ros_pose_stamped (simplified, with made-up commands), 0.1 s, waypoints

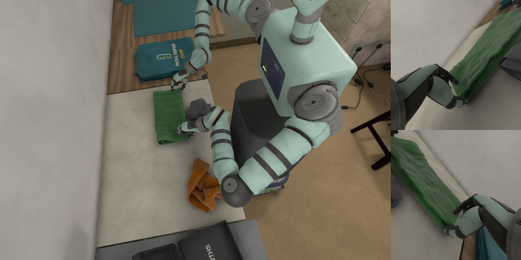R 437 -219 864, 25 4 -97, 95 17 25, 22, tips 13 16 104, 13 63 105, 6 37 58. L 437 48 864, 25 -5 -97, -95 17 -26, 22, tips 13 -16 104, 12 -63 105, 5 -36 59. Base. Camera 426 501 1648, -4 -51 -86, -98 17 -5
right_pose: {position: {x: 0.4371, y: -0.2195, z: 0.8644}, orientation: {x: 0.639, y: 0.759, z: 0.098, w: 0.082}}
right_gripper: {position: 0.0218}
right_thumb: {thumb_x: 0.0128, thumb_y: 0.0157, thumb_z: 0.1044}
right_index: {index_x: 0.0126, index_y: 0.0634, index_z: 0.1054}
right_middle: {middle_x: 0.0056, middle_y: 0.0368, middle_z: 0.0583}
left_pose: {position: {x: 0.4368, y: 0.0484, z: 0.8643}, orientation: {x: -0.635, y: 0.761, z: -0.100, w: 0.083}}
left_gripper: {position: 0.0216}
left_thumb: {thumb_x: 0.0126, thumb_y: -0.0156, thumb_z: 0.1042}
left_index: {index_x: 0.0125, index_y: -0.0634, index_z: 0.1053}
left_middle: {middle_x: 0.0054, middle_y: -0.0363, middle_z: 0.0588}
base: {forward: 0.0000, left: 0.0000, turn_left: 0.000}

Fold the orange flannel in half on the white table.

right_gripper: {position: 0.0240}
right_thumb: {thumb_x: 0.0129, thumb_y: 0.0137, thumb_z: 0.1045}
right_index: {index_x: 0.0125, index_y: 0.0647, index_z: 0.1055}
right_middle: {middle_x: 0.0048, middle_y: 0.0369, middle_z: 0.0619}
left_pose: {position: {x: 0.4364, y: 0.0477, z: 0.8638}, orientation: {x: -0.635, y: 0.761, z: -0.100, w: 0.083}}
left_gripper: {position: 0.0233}
left_thumb: {thumb_x: 0.0130, thumb_y: -0.0148, thumb_z: 0.1047}
left_index: {index_x: 0.0120, index_y: -0.0646, index_z: 0.1049}
left_middle: {middle_x: 0.0054, middle_y: -0.0362, middle_z: 0.0623}
base: {forward: -0.0001, left: -0.0001, turn_left: 0.001}
